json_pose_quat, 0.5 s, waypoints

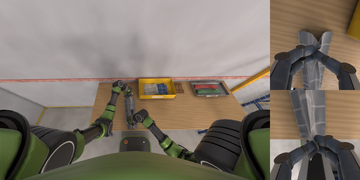R 281 20 130, 4 -1 -100, 12 -99 2, 0, tips 0 -5 141, 12 6 144, -12 6 144. L 550 68 130, 1 -2 -100, 9 -100 2, 0, tips 0 5 141, 12 -8 144, -12 -7 144. Base. Head 0 58. Camera 102 0 978, 53 0 -85, 0 -100 0
{"right": {"position": [0.281, 0.020, 0.130], "rotation": [0.008, 0.998, 0.060, 0.022], "gripper": 0.000, "thumb": [0.000, -0.005, 0.141], "index": [0.012, 0.006, 0.144], "middle": [-0.012, 0.006, 0.144]}, "left": {"position": [0.550, 0.068, 0.130], "rotation": [0.011, 0.999, 0.047, 0.003], "gripper": 0.000, "thumb": [0.000, 0.005, 0.141], "index": [0.012, -0.008, 0.144], "middle": [-0.012, -0.007, 0.144]}, "base": [0.000, 0.000, 0.000], "head": [-0.001, 1.014]}

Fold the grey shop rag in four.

{"right": {"position": [0.326, -0.029, 0.172], "rotation": [0.048, 0.980, 0.183, 0.068], "thumb": [0.000, 0.014, 0.130], "index": [0.012, -0.011, 0.136], "middle": [-0.012, -0.011, 0.135]}, "left": {"position": [0.565, 0.103, 0.172], "rotation": [0.040, 0.989, 0.144, 0.015], "thumb": [0.000, -0.014, 0.130], "index": [0.012, 0.010, 0.135], "middle": [-0.012, 0.009, 0.136]}}
